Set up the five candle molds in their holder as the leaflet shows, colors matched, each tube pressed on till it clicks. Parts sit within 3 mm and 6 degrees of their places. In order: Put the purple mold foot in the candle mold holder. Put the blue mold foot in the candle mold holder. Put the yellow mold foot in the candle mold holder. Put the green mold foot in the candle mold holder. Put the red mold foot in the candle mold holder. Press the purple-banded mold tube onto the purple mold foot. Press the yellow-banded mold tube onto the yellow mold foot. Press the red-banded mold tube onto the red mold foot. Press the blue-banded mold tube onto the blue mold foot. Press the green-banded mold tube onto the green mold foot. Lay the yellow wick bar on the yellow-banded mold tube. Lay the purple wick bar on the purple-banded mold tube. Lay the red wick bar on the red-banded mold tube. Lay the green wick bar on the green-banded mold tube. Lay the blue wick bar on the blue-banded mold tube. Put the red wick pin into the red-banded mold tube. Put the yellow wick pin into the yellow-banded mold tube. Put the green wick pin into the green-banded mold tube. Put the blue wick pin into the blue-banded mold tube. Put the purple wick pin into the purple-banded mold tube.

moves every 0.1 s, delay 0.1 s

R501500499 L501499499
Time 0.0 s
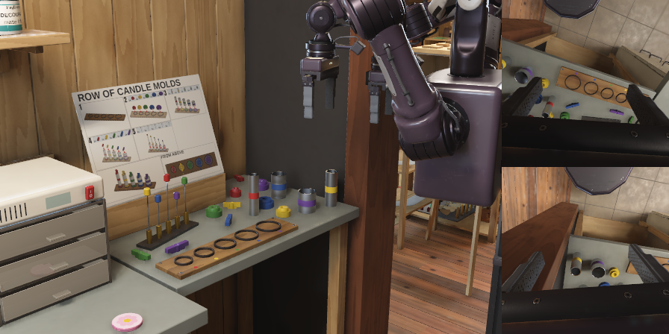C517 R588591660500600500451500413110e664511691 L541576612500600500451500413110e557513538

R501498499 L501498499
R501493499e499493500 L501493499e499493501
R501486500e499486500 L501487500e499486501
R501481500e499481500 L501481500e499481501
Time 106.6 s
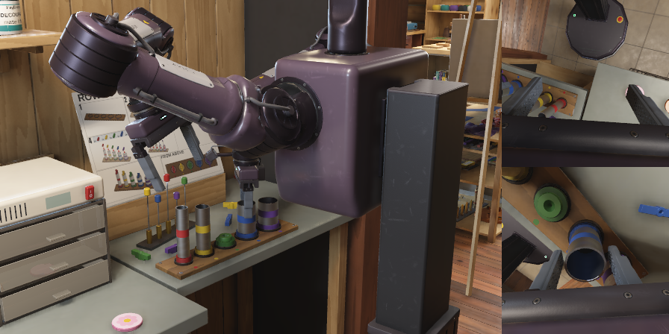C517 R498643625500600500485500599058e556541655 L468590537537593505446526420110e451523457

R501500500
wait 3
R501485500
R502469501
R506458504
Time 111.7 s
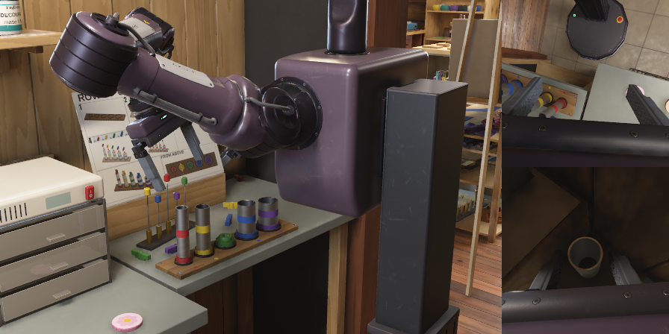C517 R471644723431572498498500600058e554569655 L468590537537593505446526420110e451523457

hold
R501499497500501500460
R501499497500501500460
R502498498500500500460
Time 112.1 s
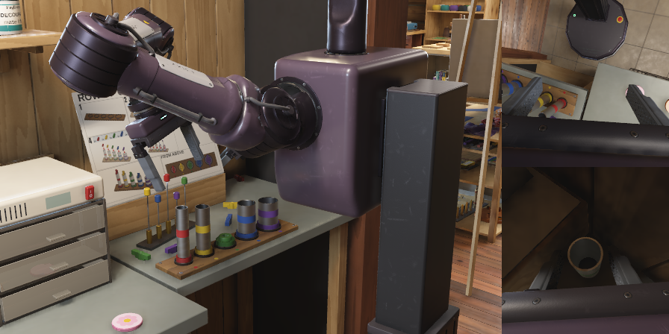C517 R470645723431572499499500600058e554569655 L468590537537593505446526420110e451523457

hold
hold
R501499498500500500460
R501499498500500500490
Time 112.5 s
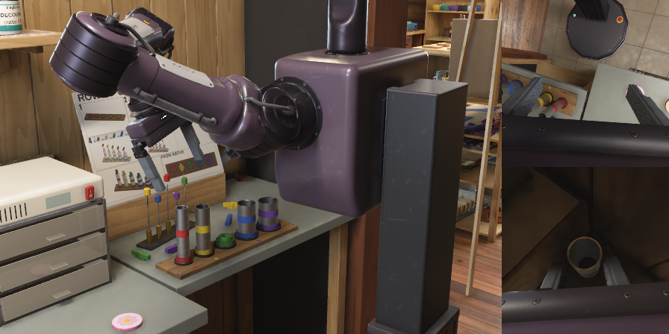C517 R471645723431572499498500600040e554569655 L468590537537593505446526420110e451523457

R501499497500500500490
R501499497500500500490
hold
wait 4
R507486493
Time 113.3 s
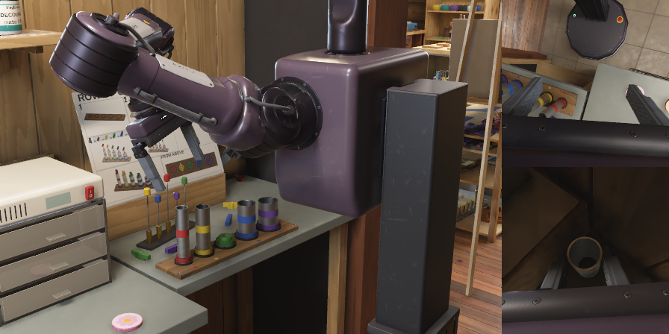C517 R470645723431572499499501600040e554569655 L468590537537593505446526420110e451523457

R515475486501500499500
R528475479502501495500
R538483471502501490500e548476506
R539489463502500488500e544481502
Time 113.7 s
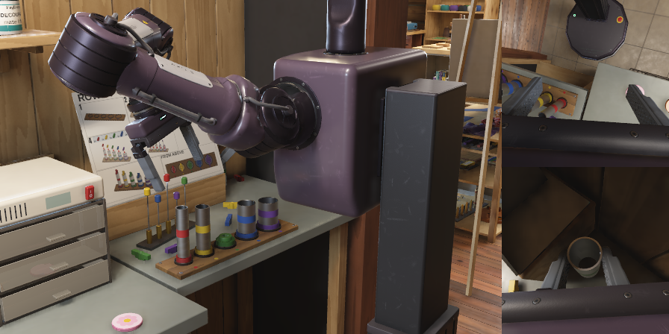C517 R476638719433575500499499600040e570559659 L468590537537593505446526420110e452523457

R533491456502499487500
R520492450501498489500
R508492447500496492500
R496492445499494496500
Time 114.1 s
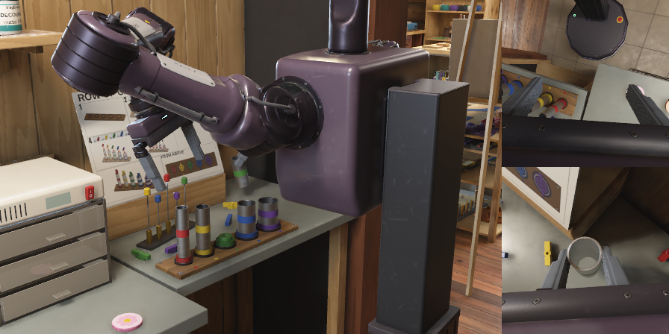C517 R490634701447585503498495600040e588552659 L468590537537593505446526420110e451523457

R487491445499493499500
R483492446498494502500
R480492447498494504500
R481493446497494506500
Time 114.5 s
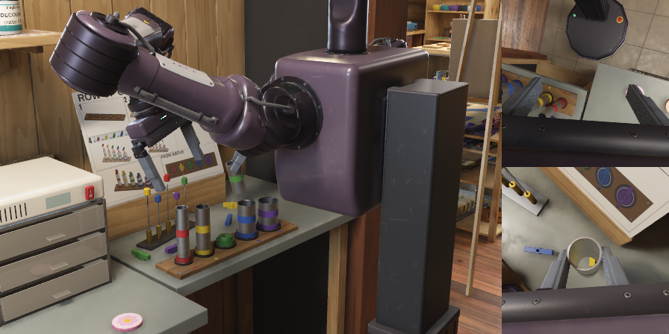C517 R486630677449586497489497599040e592551658 L468590537537593505446526420110e451523457

R481494445497494507500e498501501
R484495445496494509500e499502500
R485495445496493510500e498503500
R489495444496493510500
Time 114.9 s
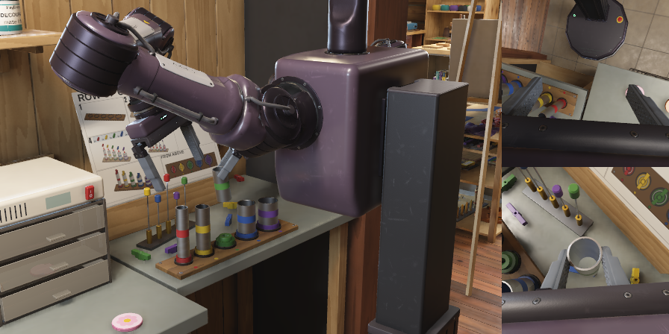C517 R478628654441580489480500598040e592552658 L468590537537593505446526420110e451523457

R492494443496493509500
R499494445497493508500
R507494446498492506500
R518498452500492501500
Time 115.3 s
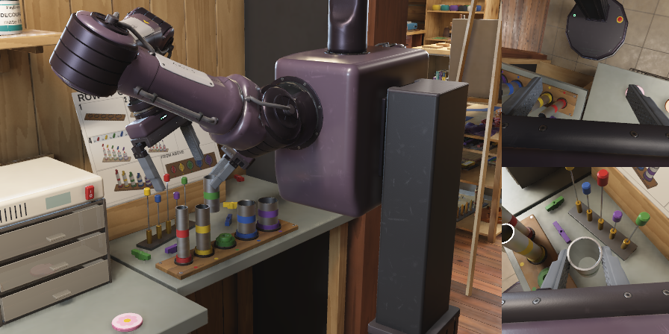C517 R475626629433571478470501595040e592554658 L468590537537593505446526420110e451523457

R527505460502493497500
R520513472502495497500
R508520484
R501516493
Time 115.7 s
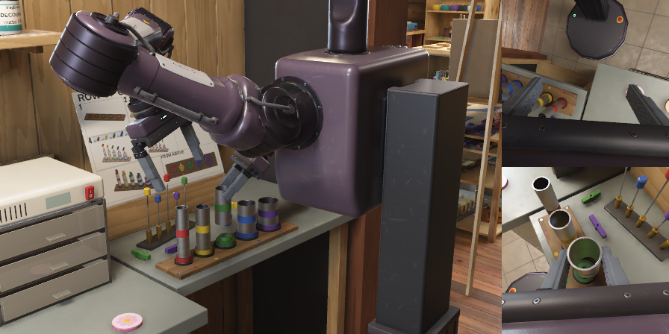C517 R483628612436572473461500592040e594556658 L468590537537593505446526420110e451523457

R500506498
hold
hold
hold
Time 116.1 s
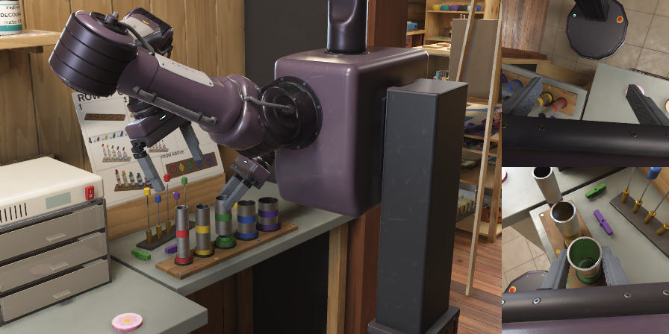C517 R483633610437572472460500592040e593557658 L467590537537593505446526420110e451523457

hold
hold
R501500502
hold
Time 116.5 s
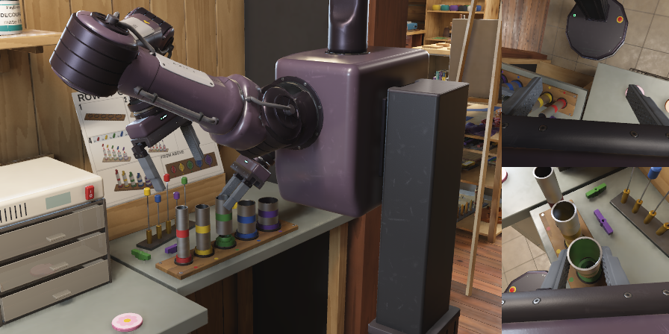C517 R483633610437572472460500592040e593557658 L468590537537593505446526420110e451523457

hold
hold
R502502499
R502505500
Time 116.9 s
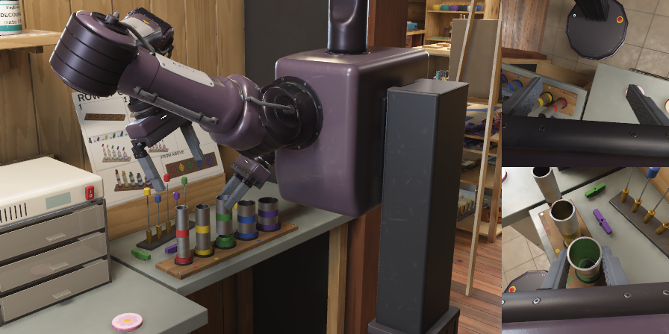C517 R483633611437572472460500592040e593557658 L468590537537593505446526420110e451523457

R502507500
R502507499e496499501
R501507499
R500507499
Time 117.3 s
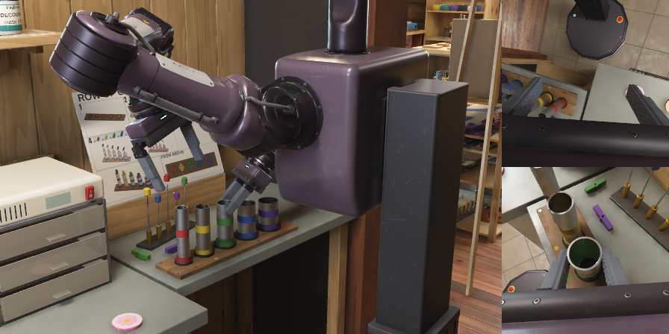C517 R484636611437572472460500592040e592558658 L468590537537593505446526420110e451523457

R501507499
R502508500
hold
R502508500
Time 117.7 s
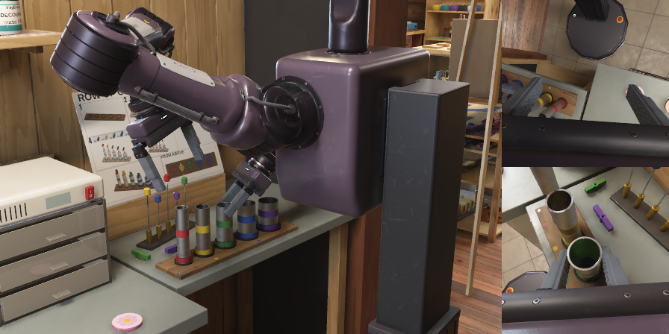C517 R483637611436571472460500592040e592558658 L468590537537593506446526420110e451523457

hold
hold
R502504500501500499512
R502502500
R502501500
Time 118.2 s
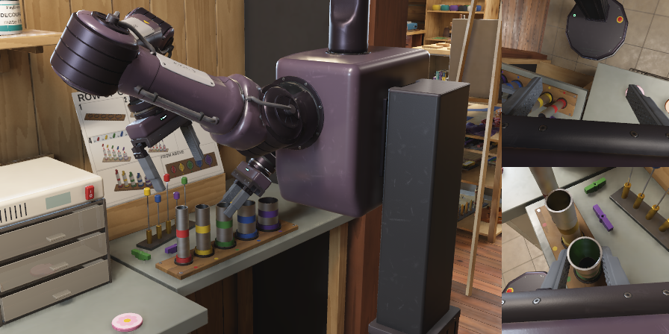C517 R483638611436571472461500592040e592559658 L468590537537593505446526420110e451523457

hold
hold
hold
hold
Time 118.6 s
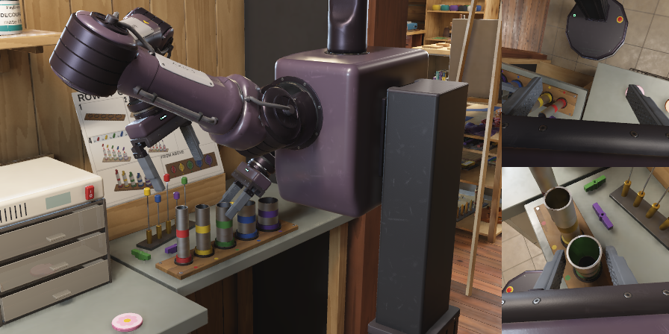C517 R483638611436572473461500592052e592559658 L468590537537593505446526420110e451523457

R501499499
hold
hold
R501484500500500500481 L489505500503499501500
R501469502 L476510501505498502500
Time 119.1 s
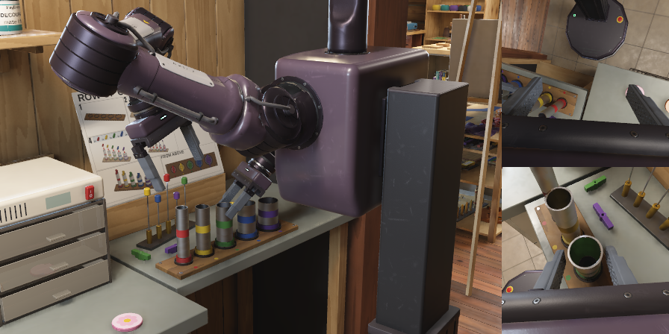C517 R483638611436572473461500592052e592558658 L468590537537593505446526420110e451523457

R500463511 L466513502507497503500e495518495
R500465524 L460516502508496503500e495521494
R500480537 L457518503508495504500
R500497547 L456518503508495504500
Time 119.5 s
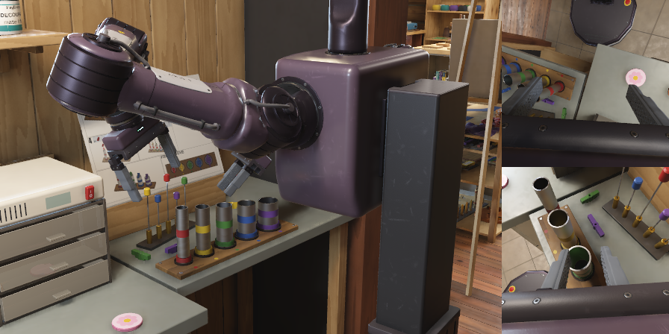C517 R483624616436572473461500592033e598554657 L454595538534593516449533421110e450530454

R501510551500502497500 L458516504508495504500
R502516551502506495500 L461515503507495504500e497515497
R502519549503510492500 L468512502506496504500
R502521548503513489500e482496506 L477508501505497503500
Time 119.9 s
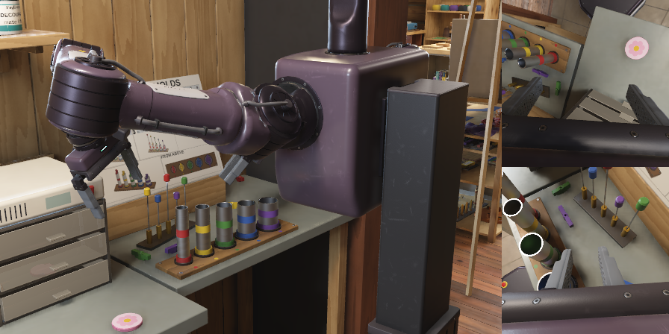C517 R483626638438575476464500593033e599554656 L435603540527592529453539421110e449537452

R502521547503514489500e476495505 L488504500
R503521548503514489500
R504521548503514488500
R504521546502513488500
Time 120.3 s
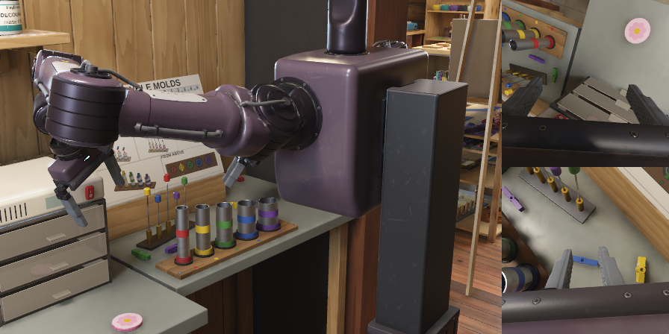C517 R484636659448585491484501599033e591553658 L428606540524591534454541422110e449540451

R503523543501510491500
R502523540501506495500
R502522530
R501518518
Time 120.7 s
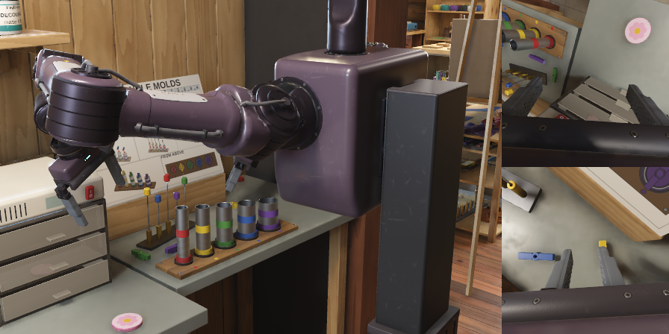C517 R484646679459591499499501600033e580554659 L428605540524591534454541422110e449540451

R501510508
R501502502
hold
R501499499500501500500
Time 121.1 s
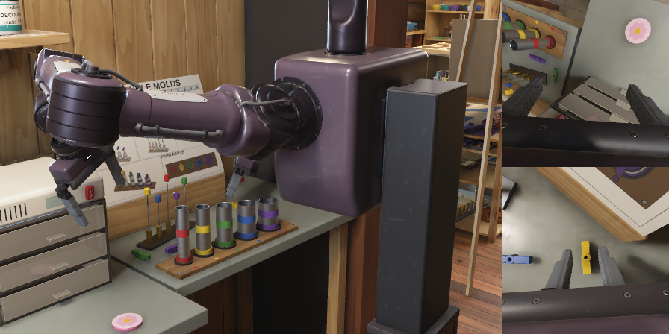C517 R484651684460591499499500600033e577556660 L428605540524591534454541422110e449540451

hold
R501499499500500500500
hold
hold
L502499499
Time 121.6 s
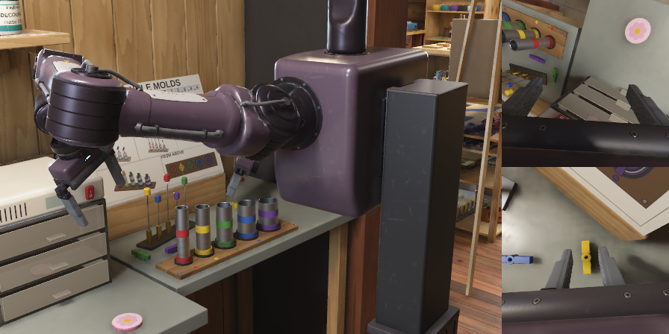C517 R484651684460591499499500600033e577556660 L428605540524591534454541422110e449540451

L502499500
L502499500
hold
hold
R502509499
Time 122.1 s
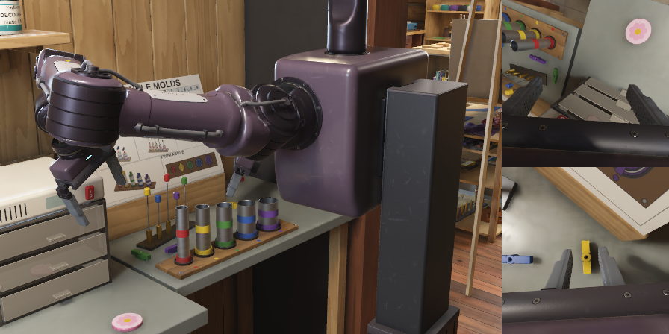C517 R484651684460591499500500600033e577556660 L429605540524591533454541422110e449540451

R503517499500501500500
R503520500
R501517500
R501510499
